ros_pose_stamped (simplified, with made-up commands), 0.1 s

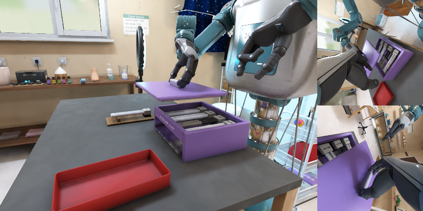R 490 37 1008, 49 -1 -87, 2 100 0, 64, tips 16 8 125, 21 86 125, 4 87 125. L 418 246 1056, 49 -1 -87, 1 100 0, 20, tips 15 -22 124, 15 -71 125, 6 -44 74. Base. Camera 752 540 1100, -35 -89 -30, -93 37 0
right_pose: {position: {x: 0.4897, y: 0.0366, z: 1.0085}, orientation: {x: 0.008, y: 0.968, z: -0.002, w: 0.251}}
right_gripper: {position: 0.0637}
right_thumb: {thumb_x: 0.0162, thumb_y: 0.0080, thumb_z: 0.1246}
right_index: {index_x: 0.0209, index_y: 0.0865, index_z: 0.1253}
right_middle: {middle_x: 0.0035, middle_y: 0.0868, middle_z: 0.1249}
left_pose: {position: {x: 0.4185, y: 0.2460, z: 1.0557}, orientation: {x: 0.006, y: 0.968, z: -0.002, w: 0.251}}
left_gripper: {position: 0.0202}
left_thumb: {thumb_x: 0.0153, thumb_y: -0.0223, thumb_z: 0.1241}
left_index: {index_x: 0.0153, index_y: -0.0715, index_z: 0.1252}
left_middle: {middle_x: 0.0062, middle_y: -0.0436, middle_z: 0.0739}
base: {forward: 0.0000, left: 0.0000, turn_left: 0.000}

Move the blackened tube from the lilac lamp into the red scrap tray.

right_pose: {position: {x: 0.5273, y: 0.0037, z: 1.0266}, orientation: {x: 0.008, y: 0.968, z: -0.002, w: 0.251}}
right_gripper: {position: 0.0488}
right_thumb: {thumb_x: 0.0174, thumb_y: 0.0419, thumb_z: 0.1183}
right_index: {index_x: 0.0207, index_y: 0.0621, index_z: 0.1223}
right_middle: {middle_x: 0.0040, middle_y: 0.0749, middle_z: 0.1229}
left_pose: {position: {x: 0.4060, y: 0.2050, z: 1.0310}, orientation: {x: 0.006, y: 0.968, z: -0.002, w: 0.252}}
left_thumb: {thumb_x: 0.0154, thumb_y: -0.0218, thumb_z: 0.1242}
left_index: {index_x: 0.0153, index_y: -0.0710, index_z: 0.1252}
left_middle: {middle_x: 0.0062, middle_y: -0.0437, middle_z: 0.0741}
